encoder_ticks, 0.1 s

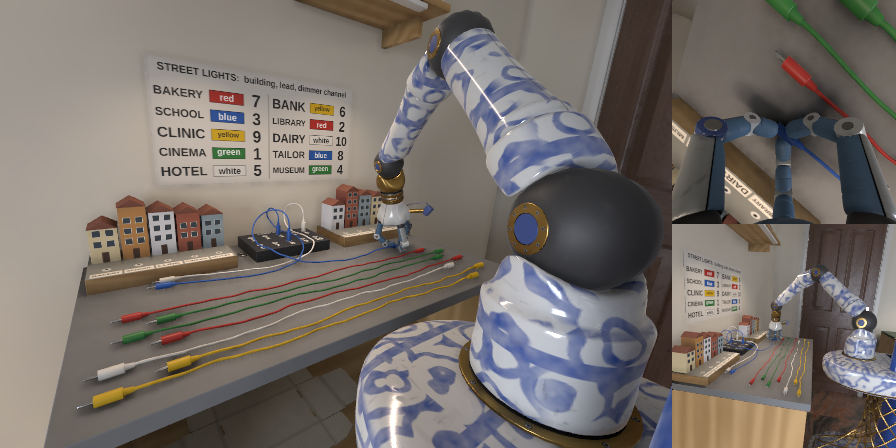R joints 25 43 2 89 -25 40 -105, 551 -283 3, 6 -30 -95, -16 94 -30, 11, tips 0 -16 131, 11 5 131, -11 5 131. Torso joints 493. Base. Camera -45 341 279, 80 -55 -25, -55 -83 4
2333,2540,2073,3064,1758,2502,858,11,0,-16,131,11,5,131,-11,5,131,493,0,0,2048

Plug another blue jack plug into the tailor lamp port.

2333,2541,2073,3064,1759,2502,858,0,0,-4,123,-8,-5,115,8,-5,114,493,0,0,2048
